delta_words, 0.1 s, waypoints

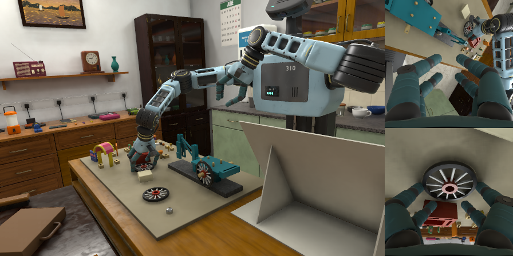R -230 370 974, -24 91 32, -81 0 -59, 81, tips 18 -47 131, 19 50 131, -19 30 130, -19 -30 131. L 108 107 858, -51 82 25, -77 -57 28, 22, tips 19 19 131, 19 -19 131, -19 -19 131, -19 19 131. Base. Camera 404, -1 23 97, 100 6 0

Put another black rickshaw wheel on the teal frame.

R right 0 close 15t500511500i500482500m500500500r500501500 L right 0 tipaway 0t500500500i500500500m500500500r500500500 B500500500
